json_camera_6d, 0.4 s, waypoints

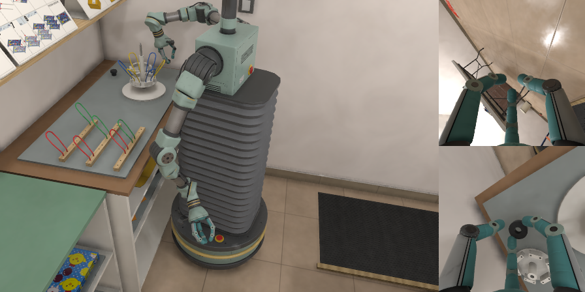R -294 -509 2128, 26 69 67, -90 43 -10, 36, tips 0 -23 146, 27 13 149, -21 12 148. L -60 417 1629, 33 91 -23, -23 32 92, 24, tips 0 20 147, 17 -10 147, -17 -10 147. Base. Camera 1781, 5 -80 -60
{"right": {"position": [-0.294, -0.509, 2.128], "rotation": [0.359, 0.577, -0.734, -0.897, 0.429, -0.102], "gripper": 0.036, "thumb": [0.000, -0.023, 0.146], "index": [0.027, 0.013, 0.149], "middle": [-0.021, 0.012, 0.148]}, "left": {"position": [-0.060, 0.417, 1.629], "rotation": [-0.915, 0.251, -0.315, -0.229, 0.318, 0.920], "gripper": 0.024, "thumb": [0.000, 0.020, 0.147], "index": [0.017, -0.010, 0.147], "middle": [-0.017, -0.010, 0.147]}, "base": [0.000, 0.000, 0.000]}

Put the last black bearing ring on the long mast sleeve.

{"right": {"position": [-0.351, -0.575, 1.966], "rotation": [0.344, 0.581, -0.737, -0.901, 0.425, -0.086], "gripper": 0.021, "thumb": [0.000, -0.023, 0.146], "index": [0.023, 0.013, 0.148], "middle": [-0.017, 0.012, 0.147]}, "left": {"position": [-0.060, 0.417, 1.629], "rotation": [-0.915, 0.251, -0.315, -0.229, 0.318, 0.920], "gripper": 0.024, "thumb": [0.000, 0.020, 0.146], "index": [0.017, -0.010, 0.147], "middle": [-0.017, -0.010, 0.146]}, "base": [0.000, 0.000, 0.000]}
